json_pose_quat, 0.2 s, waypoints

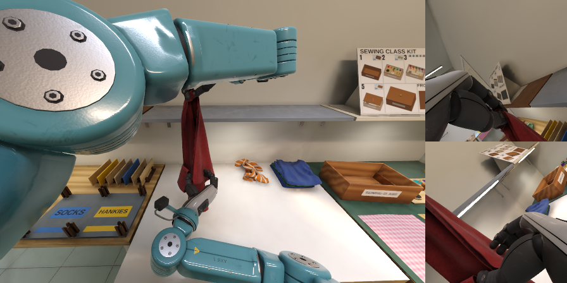R 539 47 1047, 96 29 0, 29 -96 0, 39, tips 16 19 124, 21 73 125, 4 73 125. L 573 61 1302, 31 56 -77, -37 -67 -64, 0, tips 18 -44 125, 22 -53 126, 4 -44 124. Base. Head 0 28. Camera 169 0 1367, 89 0 -46, 0 -100 0
{"right": {"position": [0.539, 0.047, 1.047], "rotation": [0.105, -0.701, -0.102, -0.698], "gripper": 0.039, "thumb": [0.016, 0.019, 0.124], "index": [0.021, 0.073, 0.125], "middle": [0.004, 0.073, 0.125]}, "left": {"position": [0.573, 0.061, 1.302], "rotation": [0.330, -0.910, 0.237, -0.086], "gripper": 0.000, "thumb": [0.018, -0.044, 0.125], "index": [0.022, -0.053, 0.126], "middle": [0.004, -0.044, 0.124]}, "base": [0.000, 0.000, 0.000], "head": [-0.001, 0.480]}

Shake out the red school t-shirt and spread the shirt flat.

{"right": {"position": [0.536, 0.047, 1.048], "gripper": 0.031, "thumb": [0.016, 0.023, 0.124], "index": [0.021, 0.068, 0.125], "middle": [0.004, 0.068, 0.125]}, "left": {"thumb": [0.019, -0.074, 0.109], "index": [0.019, -0.030, 0.115], "middle": [0.005, -0.036, 0.119]}}
